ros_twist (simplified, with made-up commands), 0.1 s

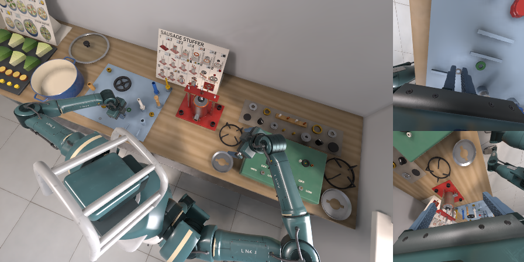R 441 -185 326, 10 41 -91, -100 2 -10, 110. L 277 444 54, 0 0 -100, 97 26 0, 14. Base. Camera 135 -178 1081, 30 20 -93, 60 -80 2

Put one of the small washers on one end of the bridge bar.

right_twist: {linear: {x: 0.000, y: 0.000, z: 0.000}, angular: {x: 0.00, y: 0.00, z: 0.00}}
right_gripper: {position: 0.110}
left_twist: {linear: {x: 0.071, y: -0.051, z: 0.209}, angular: {x: 0.00, y: 0.00, z: 0.00}}
left_gripper: {position: 0.000}
cmd_vel: {linear: {x: 0.000, y: 0.000}, angular: {z: 0.00}}
